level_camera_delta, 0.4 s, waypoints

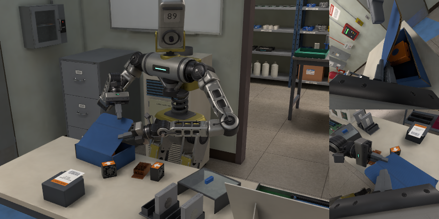R -222 584 1606, 16 72 -68, -96 -4 -27, 0. L -208 660 1530, -94 28 18, 33 84 42, 5. Base. Camera 791, 0 32 95, 100 1 0

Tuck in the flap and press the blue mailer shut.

R521501488505506496501 L500500500500500501495 B500500500
